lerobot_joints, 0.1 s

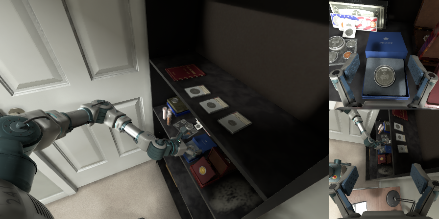R joints 121 44 -46 102 -57 90 -20, 349 -109 1383, 28 73 -63, 91 2 42, 96. L joints 48 49 -71 110 -8 -65 -95, 601 247 817, 90 11 -43, 13 -99 1, 90. Torso joints 306. Base. Camera 312 -106 1437, 26 69 -67, 94 -35 0
{"right_j1.pos": 120.5, "right_j2.pos": 44.2, "right_j3.pos": -46.1, "right_j4.pos": 102.0, "right_j5.pos": -57.3, "right_j6.pos": 90.0, "right_j7.pos": -20.2, "right_grip.pos": 100, "left_j1.pos": 48.3, "left_j2.pos": 49.4, "left_j3.pos": -70.7, "left_j4.pos": 110.4, "left_j5.pos": -7.5, "left_j6.pos": -64.7, "left_j7.pos": -95.1, "left_grip.pos": 94, "t1.pos": 305.6, "forward.pos": 0.0, "left.pos": 0.0, "turn_left.pos": 0.0}

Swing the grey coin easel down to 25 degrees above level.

{"right_j1.pos": 120.5, "right_j2.pos": 44.2, "right_j3.pos": -46.1, "right_j4.pos": 102.0, "right_j5.pos": -57.3, "right_j6.pos": 90.0, "right_j7.pos": -20.2, "right_grip.pos": 100, "left_j1.pos": 48.8, "left_j2.pos": 49.3, "left_j3.pos": -70.8, "left_j4.pos": 110.5, "left_j5.pos": -6.8, "left_j6.pos": -65.3, "left_j7.pos": -95.9, "left_grip.pos": 94, "t1.pos": 305.6, "forward.pos": 0.0, "left.pos": 0.0, "turn_left.pos": 0.0}
